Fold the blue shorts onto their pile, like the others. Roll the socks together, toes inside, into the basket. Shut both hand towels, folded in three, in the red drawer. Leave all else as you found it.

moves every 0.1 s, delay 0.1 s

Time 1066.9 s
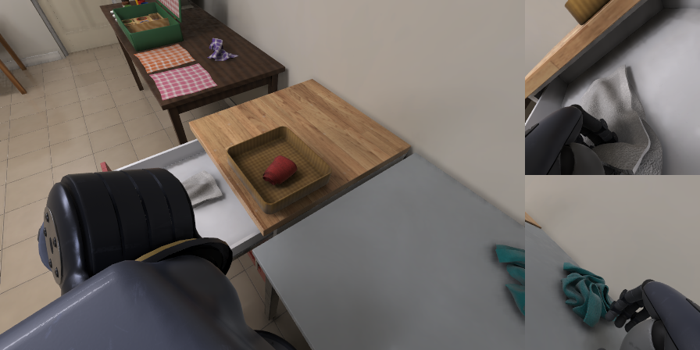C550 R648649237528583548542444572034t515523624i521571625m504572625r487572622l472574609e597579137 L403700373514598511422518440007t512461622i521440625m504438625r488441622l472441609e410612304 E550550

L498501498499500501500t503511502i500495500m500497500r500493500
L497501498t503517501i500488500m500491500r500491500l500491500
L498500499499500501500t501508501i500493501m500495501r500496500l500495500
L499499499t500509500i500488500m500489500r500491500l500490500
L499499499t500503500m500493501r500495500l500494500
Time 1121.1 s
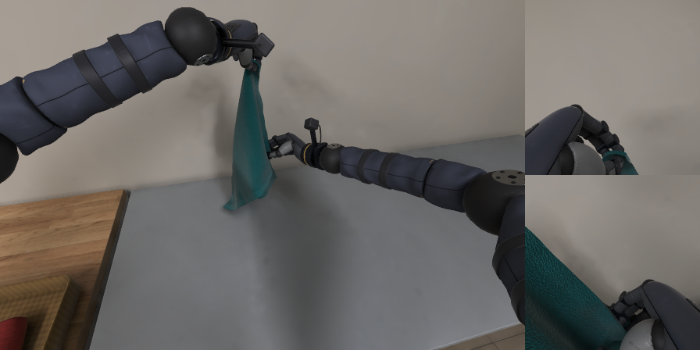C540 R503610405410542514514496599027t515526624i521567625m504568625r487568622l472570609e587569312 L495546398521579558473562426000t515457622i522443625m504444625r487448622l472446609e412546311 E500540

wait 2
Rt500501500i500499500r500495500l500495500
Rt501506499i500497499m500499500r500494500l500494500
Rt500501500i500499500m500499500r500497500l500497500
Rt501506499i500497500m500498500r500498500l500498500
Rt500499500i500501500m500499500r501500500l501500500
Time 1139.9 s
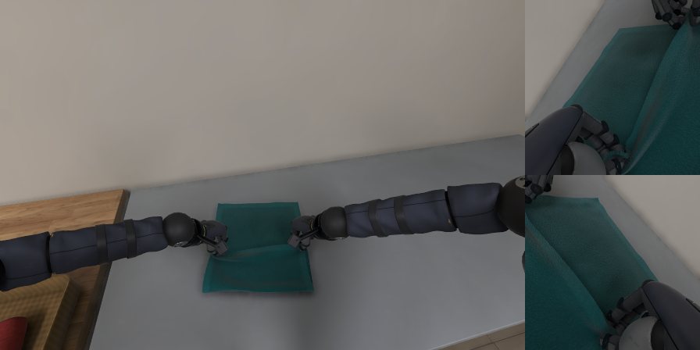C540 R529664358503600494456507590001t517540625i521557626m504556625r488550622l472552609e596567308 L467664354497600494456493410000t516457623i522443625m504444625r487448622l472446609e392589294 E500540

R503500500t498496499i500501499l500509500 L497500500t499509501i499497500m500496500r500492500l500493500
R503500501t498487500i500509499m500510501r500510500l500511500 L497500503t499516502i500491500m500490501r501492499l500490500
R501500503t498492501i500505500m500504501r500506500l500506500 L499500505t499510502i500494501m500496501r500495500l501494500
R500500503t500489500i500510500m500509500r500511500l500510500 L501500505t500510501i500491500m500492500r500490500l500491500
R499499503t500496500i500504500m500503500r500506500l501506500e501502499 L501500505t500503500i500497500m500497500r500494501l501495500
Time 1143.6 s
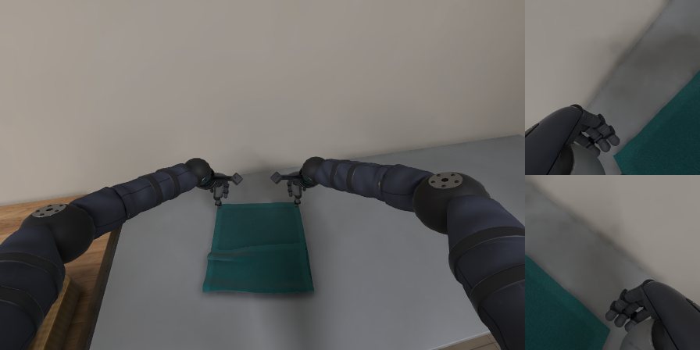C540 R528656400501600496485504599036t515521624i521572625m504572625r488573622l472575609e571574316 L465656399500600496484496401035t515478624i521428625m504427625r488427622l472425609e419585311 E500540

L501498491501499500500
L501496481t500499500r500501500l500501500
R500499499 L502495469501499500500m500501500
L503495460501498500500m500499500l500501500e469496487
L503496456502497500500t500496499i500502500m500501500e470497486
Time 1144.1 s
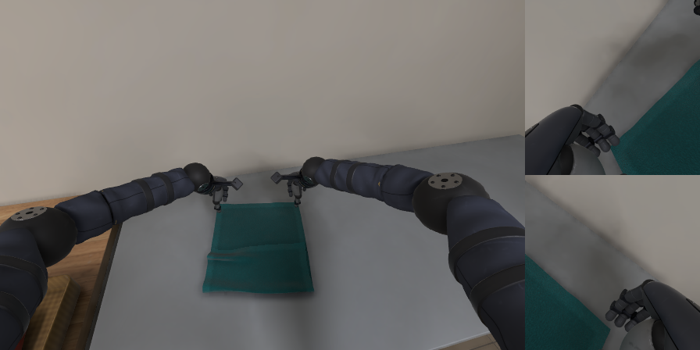C540 R528656400501600496485504599036t515521624i521572625m504572625r488573622l472575609e571574316 L466654389500600498486498401035t515478624i521428625m504428625r488428622l472426609e408584307 E500540

L502497456502497500500t500499500m500502500r500501500l500501500e474501485
L502500455501497500500t500496500m500501500e477504484
L502501456501497500500t500500501i500501500m500502500r500501500l500502500e480503485
L501504455501497500500t500497500i500502500m500501500r500501500l500501500e482505485
L500505458501498500500t500501500i500499500m500499500r500501500l500501500e485507486
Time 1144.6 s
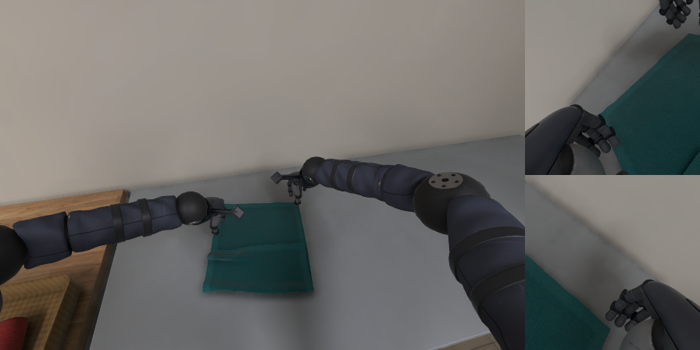C540 R528656400501600496485504599036t515521624i521572625m504572625r488573622l472575609e571574316 L467654364500600502492502400030t515475625i521430625m504430625r488429622l472427609e395586298 E500540

L500506466501498500500i500501500m500501500e489508488
L500504477e493505492
L500502488i500501500e496501496
hold
hold
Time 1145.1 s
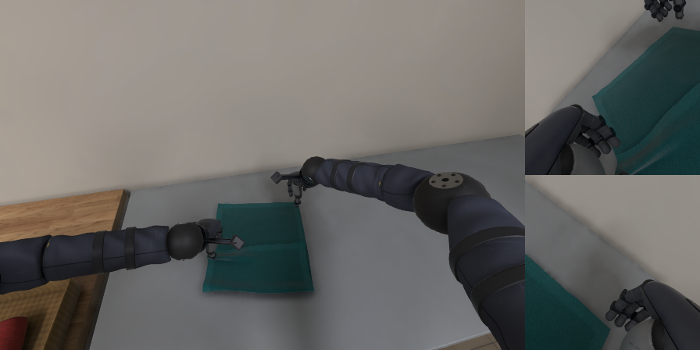C540 R528656400501600497485504599036t515521624i521572625m504572625r488573622l472575609e571573316 L467656351500600504494504400029t515475624i521431625m504431625r488430622l472428609e392588295 E500540

hold
L500502499499500500500t500501500i500499500m500499500r500499500l500499500
L501505497t500503500i500497500m500497500r500497500l500497500
L501509496498500500500i500497500
L500512497497500500500
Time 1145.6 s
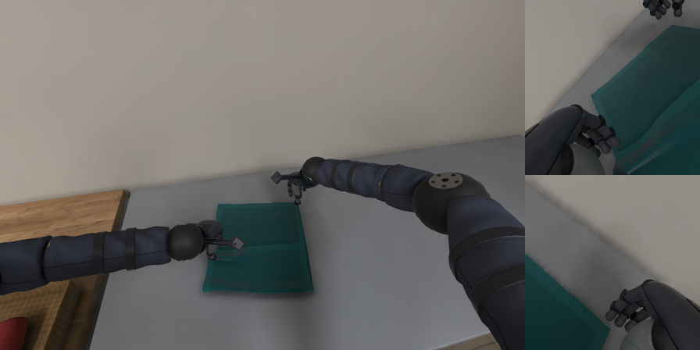C540 R528656400501600496485504599036t515521624i521572625m504572625r488573622l472575609e571573316 L467657350500600502494502400033t515477624i521429625m504429625r488428622l472426609e392589294 E500540

L500513498
L501513499
L501511500
L500507500
L499503500
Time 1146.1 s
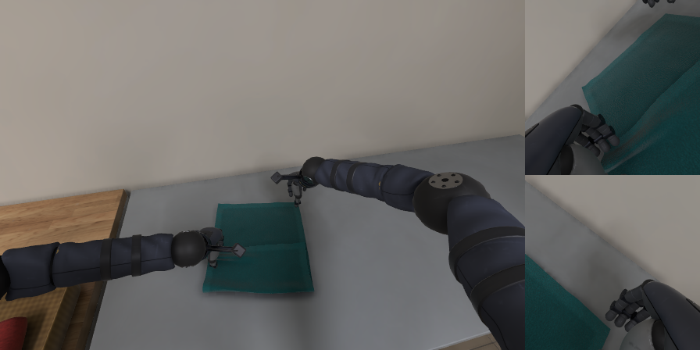C540 R528656400501600496485504599036t515521624i521572625m504572625r488573622l472575609e571573316 L467664349500600500494500400035t515478624i521428625m504428625r488427622l472425609e394592294 E500540

hold
hold
Lt500499500r500503500l500503500
Lt500494499i500502500m500501500
Lt500496500i500503500m500503500r500503500
Li500501500m500501500r500503500l500503500
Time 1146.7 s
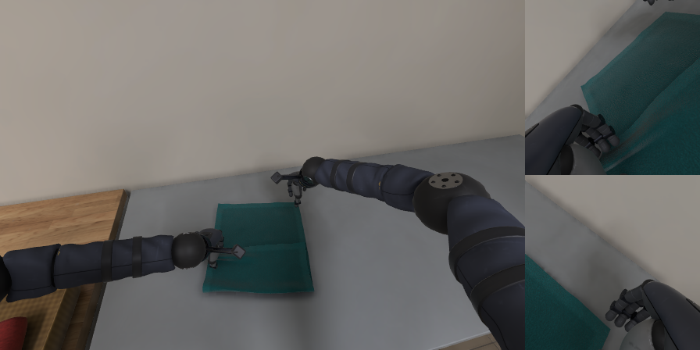C540 R528656400501600496485504599036t515521624i521572625m504572625r488573622l472575609e571573316 L467664349500600500494500400031t515475624i521429625m504428625r488430622l472428609e394592294 E500540

Lt501494499i500503500m500502500
Lt501500500i500501500m500500501
Lt500496500i500503500m500502500r500504500l500504500
Lt499502501i500501500m500502500r499500500l501500500
Lt500498500i500502500r500504500l500504500
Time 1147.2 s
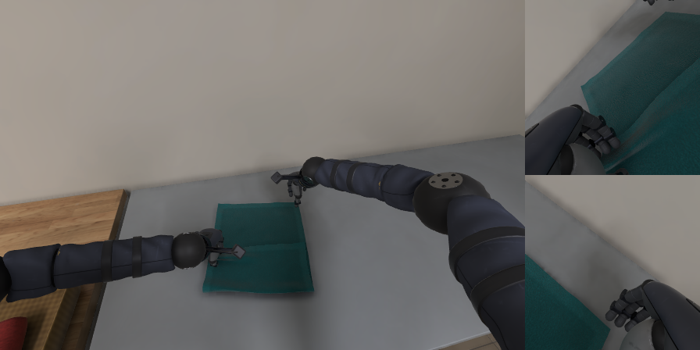C540 R528656400501600496485504599036t515521624i521572625m504572625r488573622l472575609e571573316 L467664349500600500494500400026t516472624i521432625m504430626r488433622l472431609e394592294 E500540

Lt499500500i500503500m500503500r500501500l500501500
Lt500497500i500501500m500501500r500504500l500504500
Lt500493498i500503499m500502499
Lt500499500i500501500m500501500r500503500l500503500
Lt500496499i500503500m500502500r500503500l500503500
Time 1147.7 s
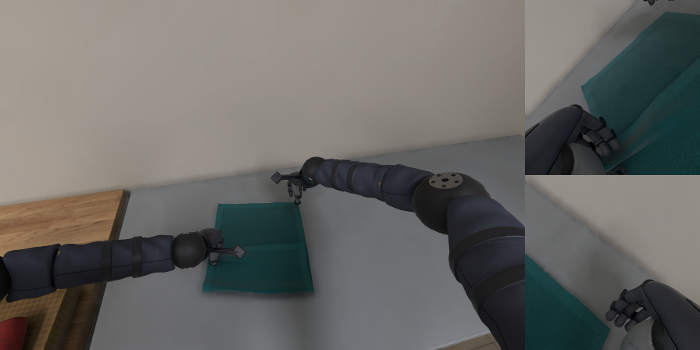C540 R528656400501600496485504599036t515521624i521572625m504572625r488573622l472575609e571573316 L467664349500600500494500400017t515467623i521436625m504434625r487438622l472436609e394592294 E500540

Lt500503501i500498501m500499501r500501500l500501500
Lt500497500i500501500m500501500r500501500l500501500
Lt501493498i500504499m500502499r500501500
Lt501490497i500506498m500504499l500501500
Lt500501501i500502500m500503500
Lt499507502i500498501m500501501
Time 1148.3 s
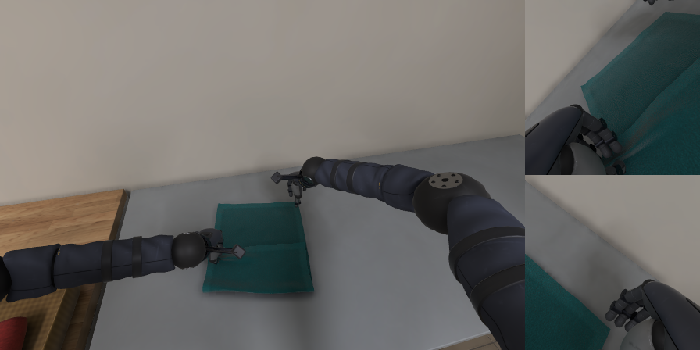C540 R528656400501600496485504599036t515521624i521572625m504572625r488573622l472575609e571573316 L467664349500600500494500400006t516460622i521440624m504437625r487440622l472438609e394592294 E500540

Lt500503501i500499500m500499500r500501500l500501500
Lt500494498i500504499m500501499r500503500l500502500
Lt501489497i500505499m500502499r500502500
hold
hold
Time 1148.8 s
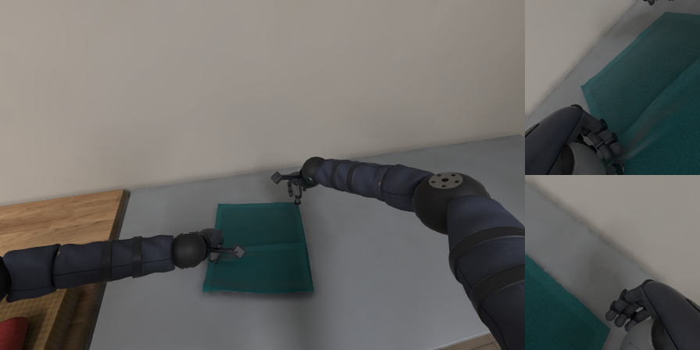C540 R528656400501600496485504599036t515521624i521572625m504572625r488573622l472575609e571573316 L467664349500600500494500400004t516459622i521442624m504439624r487442622l472440609e394592294 E500540

Li500503499m500501500r500501500l500501500
hold
Li499504499m500501500
Lt500496499m500501500
L500497500501500500500l501501500
L500494500502500500500t501495499i500504499m500501500r500501500
L500491500504500500500
L500488500506500499500i500505499m500502500r500501500l500501500
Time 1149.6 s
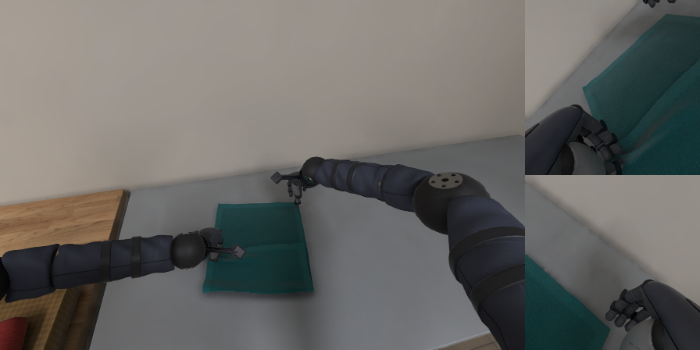C540 R528656400501600496485504599036t515521624i521572625m504572625r488573622l472575609e571573316 L467663349500600502494502400003t515458623i521441625m504440625r487444622l473442609e393592293 E500540

L500487501506500499500t501495498r500501500e496495499
L501488501506500500500t501494498i500506498r500501500l500501500
L500491502505500500500m500502499r500501500l500501500
L500494501503500500500r500501500
hold
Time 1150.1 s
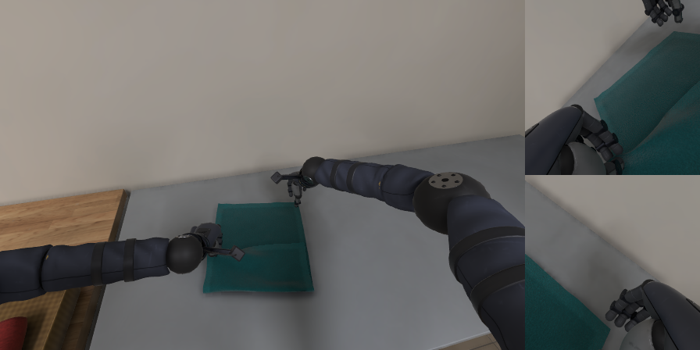C540 R528656400501600496485504599036t515521624i521572625m504572625r488573622l472575609e571573316 L467657351501599513494513401002t516458623i521441625m504442625r487445622l473443609e391591293 E500540

L500499500501500500500t500494498
hold
hold
L500500500
hold
L500500500502500500500
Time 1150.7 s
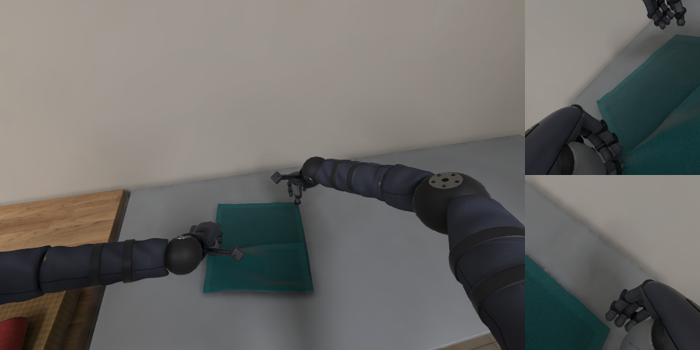C540 R528656400501600496485504599036t515521624i521572625m504572625r488573622l472575609e571573316 L467656351501599514494514401001t516458623i521441625m504442624r487446622l473444609e391591292 E500540

L500500500504500500500
L500500499508500499500
L500501499512500499500
L500501499514500499500
L500501500514500499500
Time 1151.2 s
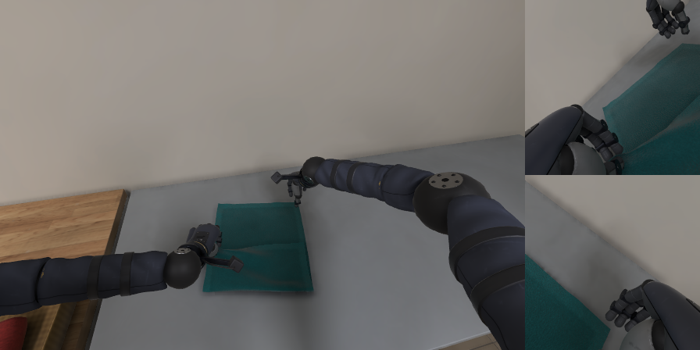C540 R528656400501600496485504599036t515521624i521572625m504572625r488573622l472575609e571573316 L467656351502595531495531405001t516458623i521441625m504442624r487446622l473444609e390595289 E500540

L500501500514500500500
L499501500514499500500e501510494
L500501499514500499500
L500501500514500499500
L500502500511500499500
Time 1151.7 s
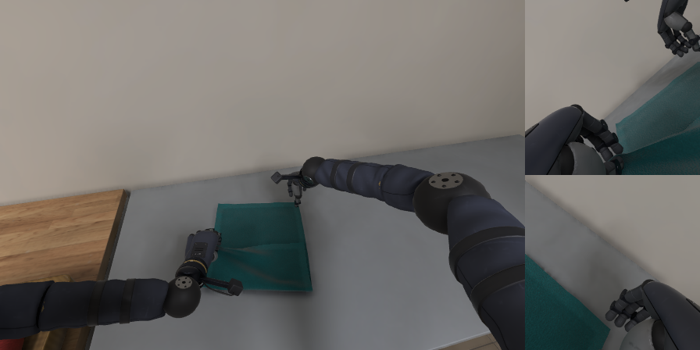C540 R528656400501600496485504599036t515521624i521572625m504572625r488573622l472575609e571573316 L467656352503584555496555416001t515457622i521441625m504442624r487446622l473444609e391602285 E500540

L500501500508500499500
L500500500505500500500t501497499i499505499m500501500r500499500l500499500
Lt500504500i499501499m500498500r500495500l500496500
Lt500510502i500498500m500496501r500492500l500493500
Lt500511502i500496500r500493500l500493500
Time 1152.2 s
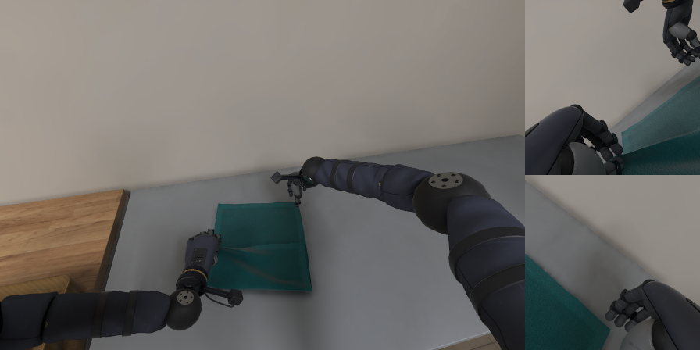C540 R528656400501600496485504599036t515521624i521572625m504572625r488573622l472575609e571573316 L467656352503579561496561421006t515462623i521441625m504440625r487441622l472440609e391604284 E500540

hold
hold
L500499500t500504500i500497500m500497500r500497500l500496500
L500498501t500501500i500499500m500499500r500499500l500499500
L500498501t500505500i500495500m500494500r500494500l500495500
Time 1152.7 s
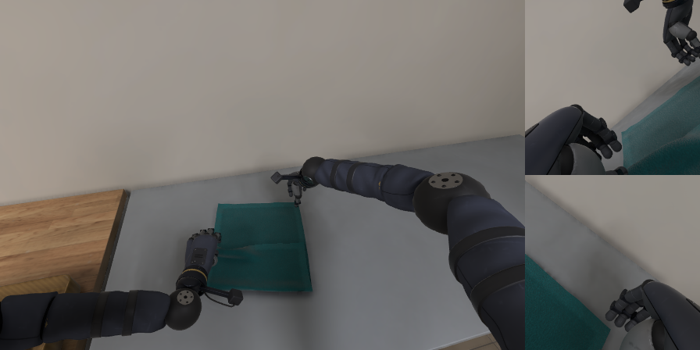C540 R528656400501600496485504599036t515521624i521572625m504572625r488573622l472575609e571573316 L467656353503579561496561421019t515471624i521436625m504436625r487436622l472433609e391604284 E500540

L500498501t500501500i500499500m500498500r500498500l500499500
L500497501t500507500i500493500m500493500r500493500l500493500
L500497501t500501500i500499500m500499500r500499500l500499500
L500498501t500505500i500495500m500495500r500495500l500495500
L500498501
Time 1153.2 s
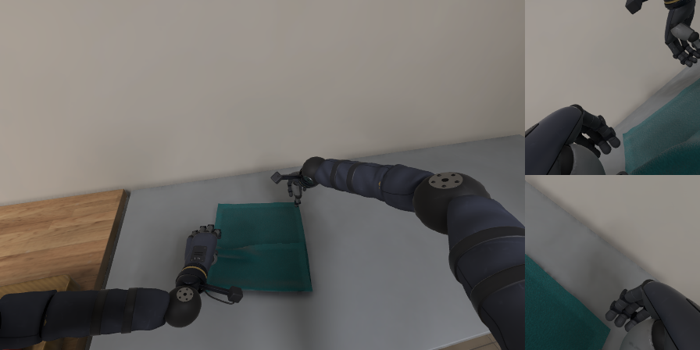C540 R528656400501600496485504599036t515521624i521572625m504572625r488573622l472575609e571573316 L467655353503579561496561421029t515475624i521431625m504431625r487430622l472429609e391603284 E500540

L500498500
Lt500502500
hold
hold
L500494503497500500500
L500488507493501501500
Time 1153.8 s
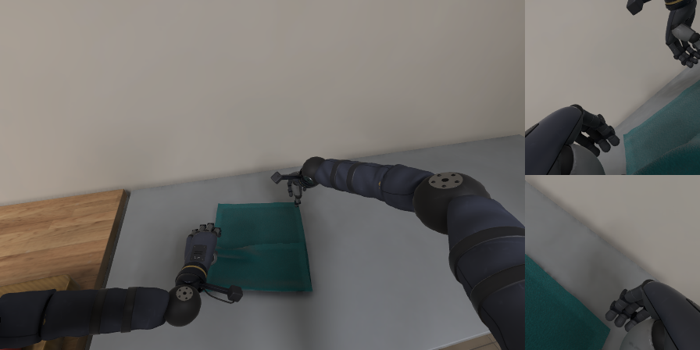C540 R528656400501600496485504599036t515521624i521572625m504572625r488573622l472575609e571573316 L467654354503580560496560420036t515479624i521428625m504428626r487427622l472426609e390602284 E500540

L499486515489502501500e497479513
L499488523486502501500
L499492532485502501500
L500496538485502501500
L500498543485503501500e515478524
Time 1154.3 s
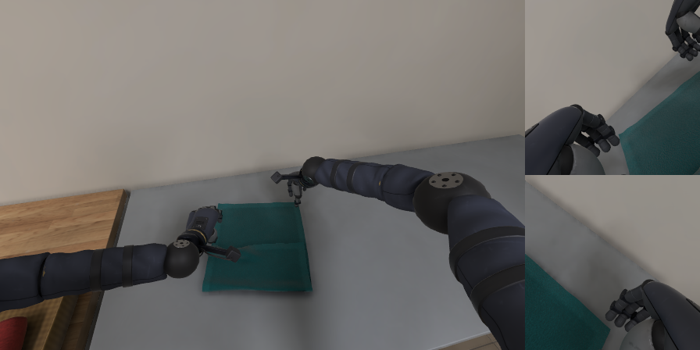C540 R528656400501600497485504599036t515521624i521572625m504572625r488573622l472575609e571573316 L466649367503593538492538408036t515479624i521428625m504428626r487427622l472426609e392591293 E500540

L500499545485503502500e520476527
L499500543486502502500e523477526
L498503541485502502500
L497509539484502502500
L498514537485502502500
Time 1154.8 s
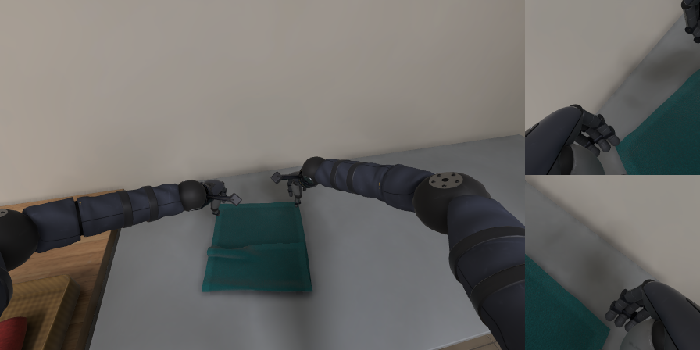C540 R528656400501600497485504599036t515521624i521572625m504572625r488573622l472575609e571573316 L465651390501600509486509401036t515479624i521428625m504428626r487427622l472426609e407580307 E500540

L498514529489501501500
L498511519492501501500
L498507508
L499502502
hold
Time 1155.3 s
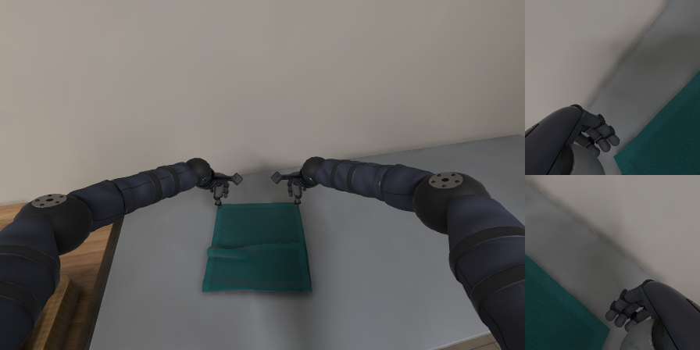C540 R528656400501600497485504599036t515521624i521572625m504572625r488573622l472575609e571573316 L465656399499600496484496401036t515479624i521428625m504428626r487427622l472426609e419581312 E500540

hold
L498498497501503499500
L496496494502506498500
L493495492504509498500
L492494490505512498500i500499500l500499500
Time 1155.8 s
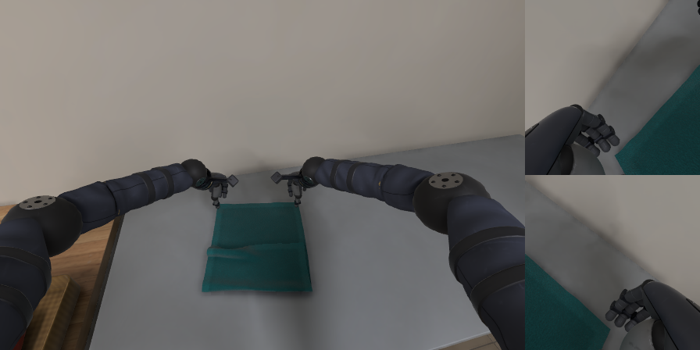C540 R528656400501600496485504599036t515521624i521572625m504572625r488573622l472575609e571573316 L463654397501600500476500403036t515479624i521428625m504428626r487427622l472426609e413581310 E500540

L491493488505514497500e473496488
L491494486505515496500e473496487
L492495485506515496500e474498486
L493496484506515496500t500501500m500499500
L493496484506516496500
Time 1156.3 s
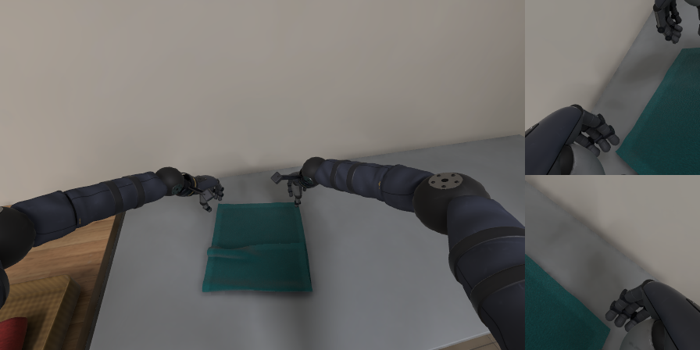C540 R528656400501600496485504599036t515521624i521572625m504572625r488573622l472575609e571573316 L459651390509599510450513414037t515479624i521427625m504427626r487427622l472425609e399580303 E500540

L493497484506516496500
L495498484506516497500
L496498484506516497500r500499500l500499500
L496500484505516496500
L496501483505516496500
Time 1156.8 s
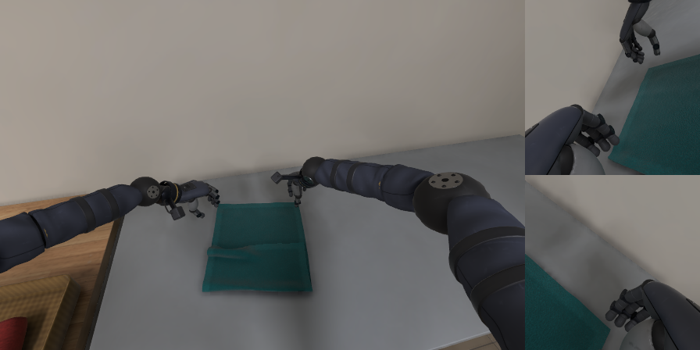C540 R528656400501600496485504599036t515521624i521572625m504572625r488573622l472575609e571573316 L457650381520597516429526435038t515480624i521427625m504427626r487426622l472424609e391587294 E500540

L497501483504516495500
L498502482502516495500i500499500
L498504482502516495500
L499505481502516494500
L501507480502517494500
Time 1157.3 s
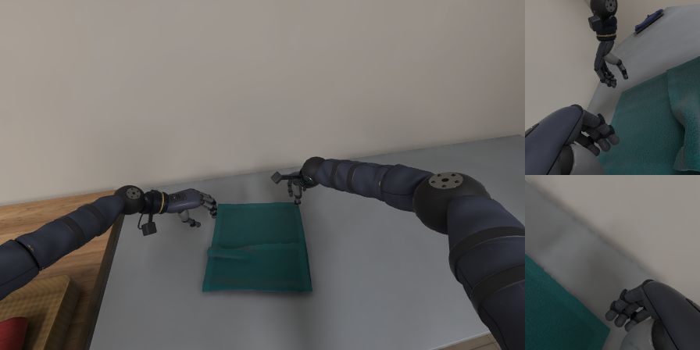C540 R528656400501600496485504599036t515521624i521572625m504572625r488573622l472575609e571573316 L456651371534593513416537460038t515480624i521426625m504427626r487426622l472424609e389597287 E500540

L501508479502517495500t500501500m500499500r500499500l500499500e504509498
L501509479502516495500e504507499
L502509479502516494500
L503509479502515495500
L502509481501513496500
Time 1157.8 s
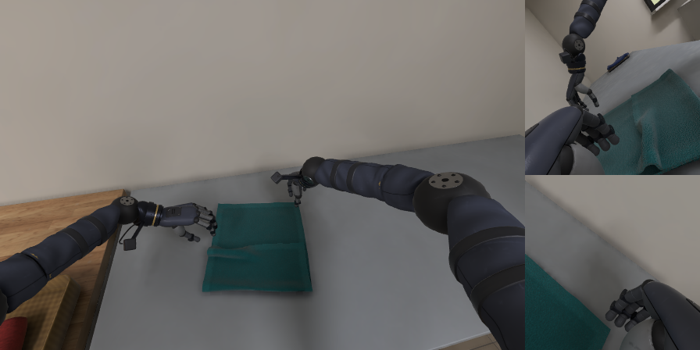C540 R528656400501600496485504599036t515521624i521572625m504572625r488573622l472575609e571573316 L457656359546588505412547489039t514480624i521426625m504426626r487425622l472423609e392602286 E500540

L502508485501511497500
L502506489501508497500
L501503494
hold
hold
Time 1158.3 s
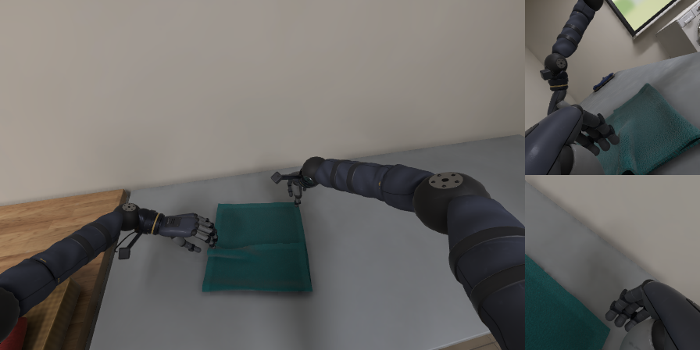C540 R528656400501600496485504599036t515521624i521572625m504572625r488573622l472575609e571573316 L458659354551586500414551500039t514480624i521426625m504426626r487425622l472423609e394604286 E500540

L502502501
L503505502
L506508503500501499500
L508509504500500498500
L509507505500500498500
L509504504
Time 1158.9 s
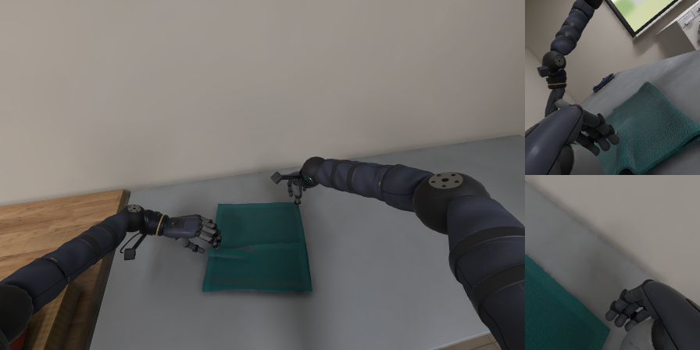C540 R528656400501600496485504599036t515521624i521572625m504572625r488573622l472575609e571573316 L461662356552585500415552500039t514480624i521426625m504426626r487425622l472423609e399607289 E500540

L511502502500500499500
L512501501
L513500499
L513500499
L510500499
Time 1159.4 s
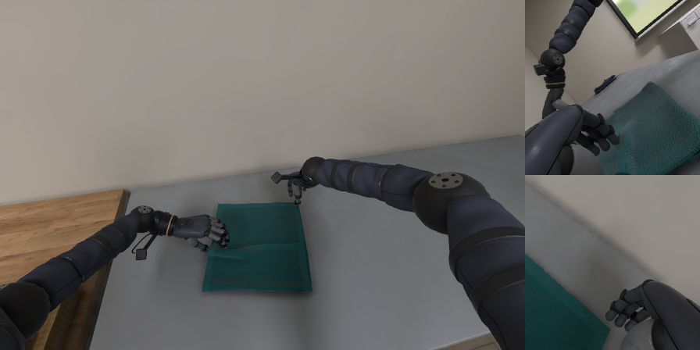C540 R528656400501600496485504599036t515521624i521572625m504572625r488573622l472575609e571573316 L467663356553585500415553500039t514480624i521426625m504426626r487425622l472423609e402608290 E500540

L507500498t501499500m500501500r500503500l500503500e499498501
L503499499t501495499i500503499m500502499r500506500l500506500
L499497500t501491499i500504499m500503499r500506500
L498496500t500501500i500499500m500501500
L498496500t500498500i500501500m500501500r500502500l501502500
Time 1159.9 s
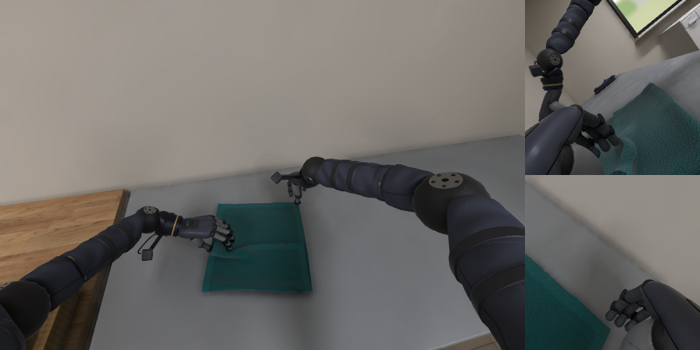C540 R528656400501600496485504599036t515521624i521572625m504572625r488573622l472575609e571573316 L470662356553585500415553500031t516475624i521429625m504428625r487431622l472429609e402608290 E500540

L498496500t499500501i500501501m500502501
L498496500t500497500i500503500m500505500r500503500l500504500
L499496500t500497500i500504500m500505500
L499496500t500496500i500505500m500505500r500505500l500505500
L498496500m500505500
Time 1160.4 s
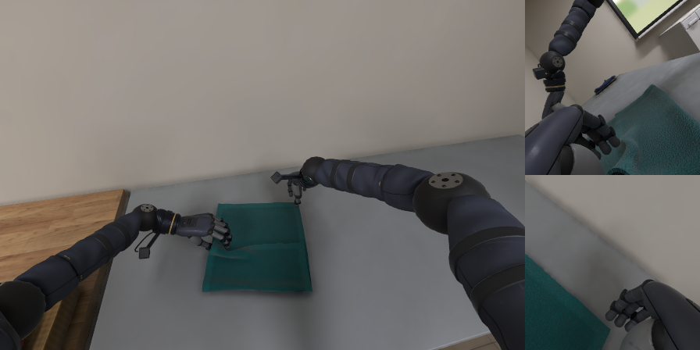C540 R528656400501600496485504599036t515521624i521572625m504572625r488573622l472575609e571573316 L469660356553585500415553500026t515473624i521432625m504433625r487435622l472433610e400607290 E500540

L498497499t500497500i500504500m500505500r500505500l500505500
L498499499t500496500i500505500m500505500
L497501500t500496500m500505500r500505500l500504500
L497501500t500496500i500505500m500505500r500503500
L498501500t500496500i500505500m500505500r500506500l500506500
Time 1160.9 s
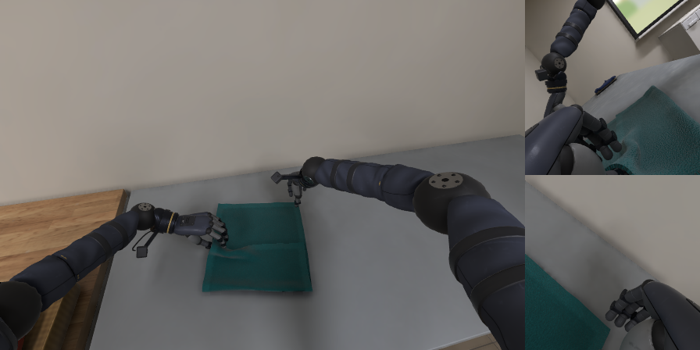C540 R528656400501600496485504599036t515521624i521572625m504572625r488573622l472575609e571573316 L467660356553585500415553500013t515468624i521438625m504441625r487442622l472439610e400606289 E500540

L498502500t500496500i500505500m500505500r500506500l500506500
L498502500t500496500i500505500m500505500r500506500l500506500
Lt500496500i500505500m500506500r500506500l501506500
Lt500496500i500505500m500506500r500506500l501506500
Lt500495500i500506500m500506500
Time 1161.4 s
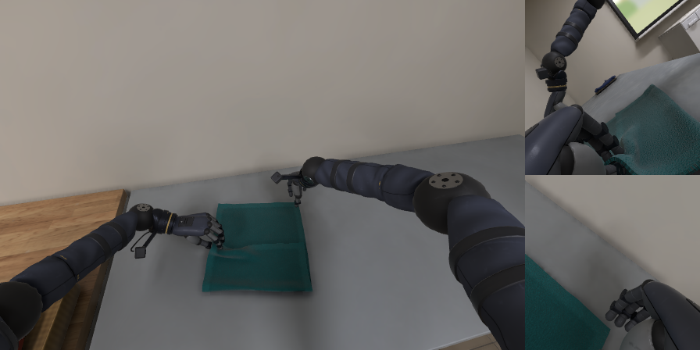C540 R528656400501600496485504599036t515521624i521572625m504572625r488573622l472575609e571573316 L466660356553585500415553500001t515463625i521445626m504448626r487450622l472448610e400607289 E500540

Lt500493500i500507499m500505499
Lt500495499i500504499m500503498
Lt500488496i499507497m501505497
Lt501483495i499509497m501507497
Lt501481494i499509497m501507497
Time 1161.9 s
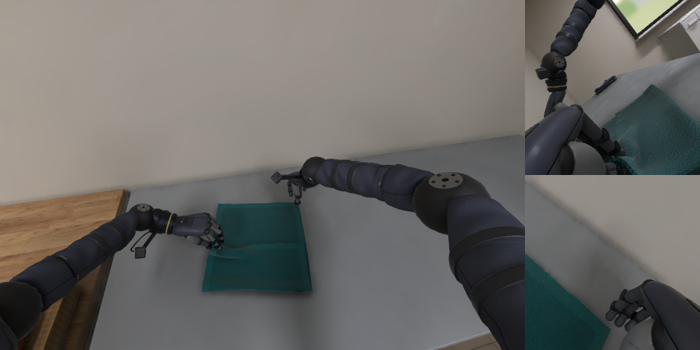C540 R528656400501600496485504599036t515521624i521572625m504572625r488573622l472575609e571573316 L466660356553585500415553500000t515465626i521449626m504450627r487454622l473451610e400607289 E500540

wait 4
L499497500
L499495501500501500500
L499492503500502500500
L499490503500502500500
L499488502500502500500
